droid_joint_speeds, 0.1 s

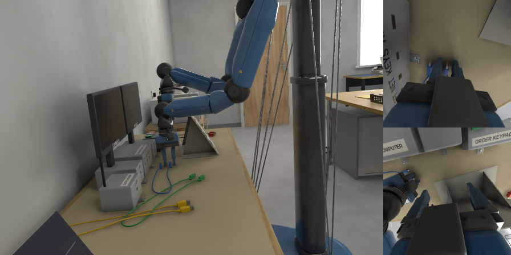R joints -18 14 100 0 -113 18, 486 -83 174, 0 0 -100, 0 -100 0, 94. L joints -19 14 70 0 -85 -63, 488 70 15, -1 0 -100, -99 -13 1, 27. Torso joints 746. Base. Camera 314 1314 411, 5 -98 -20, -100 -4 -9

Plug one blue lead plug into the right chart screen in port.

[0.00, 0.00, 0.00, 0.00, 0.00, 0.00, 0.00, 0.00, 0.00, 0.01, 0.00, -0.01, 0.00, 1.00, 0.000, 0.000, 0.000, 0.00]
